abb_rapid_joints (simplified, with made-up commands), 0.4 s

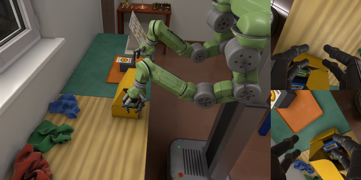R joints -13 -29 90 68 46 -145 -81, 496 -153 236, 31 -13 -94, -78 54 -33, 71, tips 18 -44 146, 18 44 146, -18 44 147, -18 -43 146. L joints -7 -24 76 65 38 -129 -101, 516 179 141, 24 12 -96, 85 46 27, 30, tips 18 23 146, 18 -23 146, -18 -23 146, -18 23 147. Torso joints 724. Base. Camera 423 941 877, 8 -78 -62, -99 -11 2
T_ROB_R: MoveAbsJ [-12.8,-29.2,89.8,67.7,46.1,-145.3,-81.3], v10, fine, tool0;
T_ROB_R: g_MoveTo 71.3;
T_ROB_R: Set_thumb [18.2,-43.5,146.4];
T_ROB_R: Set_index [18.4,43.7,146.5];
T_ROB_R: Set_middle [-18.4,43.6,146.7];
T_ROB_R: Set_ring [-18.4,-43.5,146.3];
T_ROB_L: MoveAbsJ [-7.4,-23.8,75.6,64.6,37.8,-129.4,-100.7], v10, fine, tool0;
T_ROB_L: g_MoveTo 30.0;
T_ROB_L: Set_thumb [18.5,23.2,146.3];
T_ROB_L: Set_index [18.4,-22.8,146.3];
T_ROB_L: Set_middle [-18.4,-23.1,146.5];
T_ROB_L: Set_ring [-18.4,22.7,146.7];
Set_torso [724.2];
Set_base [0.0,0.0,0.0];

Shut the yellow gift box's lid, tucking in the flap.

T_ROB_R: MoveAbsJ [-13.0,-25.7,92.3,61.7,52.1,-152.6,-79.8], v60, fine, tool0;
T_ROB_R: g_MoveTo 71.4;
T_ROB_R: Set_thumb [18.3,-43.7,146.4];
T_ROB_R: Set_index [18.4,44.0,146.5];
T_ROB_R: Set_middle [-18.4,43.4,146.7];
T_ROB_L: MoveAbsJ [-7.8,-20.1,75.6,59.8,40.5,-134.2,-101.9], v50, fine, tool0;
T_ROB_L: Set_thumb [18.5,23.3,146.3];
T_ROB_L: Set_index [18.4,-22.9,146.3];
T_ROB_L: Set_middle [-18.4,-23.1,146.4];
T_ROB_L: Set_ring [-18.4,23.5,146.7];
Set_base [0.0,0.1,0.0];
